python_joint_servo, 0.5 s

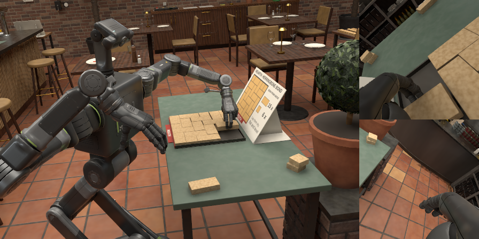R joints 109 81 -60 128 -78 91 -149, 330 -288 350, 0 0 -100, 94 35 0, 96, tips 15 -12 123, 21 106 124, 4 106 125, -13 107 122, -28 104 102. L joints 78 96 -97 82 135 -64 -91, 319 547 44, 0 0 -100, -51 86 0, 51, tips 15 -13 124, 24 -79 125, 6 -79 125, -10 -43 56, -22 -41 51. Torso joints 268. Base. Camera 784 -969 783, -40 82 -41, 91 41 -7
right.servo_j([1.907, 1.415, -1.054, 2.238, -1.355, 1.586, -2.597])
right.gripper.move(0.096)
right.move_thumb(0.015, -0.012, 0.123)
right.move_index(0.021, 0.106, 0.124)
right.move_middle(0.004, 0.106, 0.125)
right.move_ring(-0.013, 0.107, 0.122)
right.move_little(-0.028, 0.104, 0.102)
left.servo_j([1.364, 1.677, -1.684, 1.431, 2.357, -1.118, -1.593])
left.gripper.move(0.051)
left.move_thumb(0.015, -0.013, 0.124)
left.move_index(0.024, -0.079, 0.125)
left.move_middle(0.006, -0.079, 0.125)
left.move_ring(-0.010, -0.043, 0.056)
left.move_little(-0.022, -0.041, 0.051)
torso.move(0.268)
base.move(0.000, 0.000, 0.000)

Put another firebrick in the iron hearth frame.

right.servo_j([1.907, 1.415, -1.054, 2.239, -1.355, 1.586, -2.597])
left.servo_j([1.341, 1.666, -1.713, 1.426, 2.383, -1.074, -1.631])
left.gripper.move(0.036)
left.move_thumb(0.018, -0.043, 0.118)
left.move_index(0.023, -0.062, 0.122)
left.move_middle(0.006, -0.063, 0.121)
left.move_little(-0.021, -0.041, 0.052)
